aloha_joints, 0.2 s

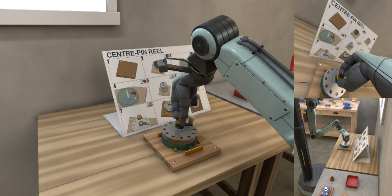R joints 6 -10 134 -23 -94 34, 446 -103 104, 0 1 -100, 68 -74 0, 16, tips 19 38 149, 30 74 150, 9 73 150, -13 49 80. Torso joints 648. Base. Camera 198 364 365, 58 -72 -37, -77 -63 1
[0.100, -0.177, 2.338, -0.407, -1.643, 0.592, 0.14, 0.019, 0.038, 0.149, 0.030, 0.074, 0.150, 0.009, 0.073, 0.150, -0.013, 0.049, 0.080, 0.648, 0.000, 0.000, 0.000]

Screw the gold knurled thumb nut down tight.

[0.013, -0.127, 2.291, -0.562, -1.768, 0.822, 0.05, 0.020, 0.045, 0.147, 0.030, 0.070, 0.149, 0.008, 0.070, 0.149, -0.013, 0.049, 0.076, 0.648, 0.000, 0.000, 0.000]
